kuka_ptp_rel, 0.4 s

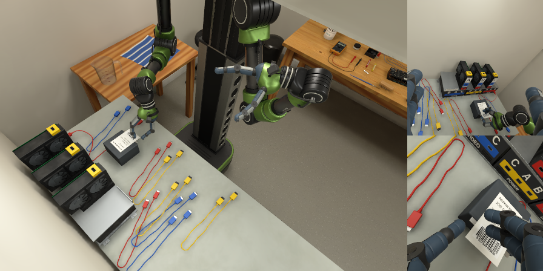R joints -29 -6 109 21 -84 59, 478 2 976, 65 6 -76, 61 -64 47, 24, tips 0 -21 145, 12 20 146, -12 20 147. L joints 66 19 137 132 -107 100, 368 352 1432, 81 -50 -29, -40 -85 34, 126, tips 0 75 145, 12 -74 147, -12 -74 147. Torso joints 776. Base. Camera 805 583 1934, -46 -32 -83, -65 76 7

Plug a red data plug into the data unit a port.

R: PTP_REL {A1 -0.46, A2 10.33, A3 -16.66, A4 10.37, A5 -0.04, A6 27.63}
R: GRIP(24.1)
L: PTP_REL {A1 0.06, A2 -0.02, A3 0.09, A4 0.08, A5 0.03, A6 0.05}
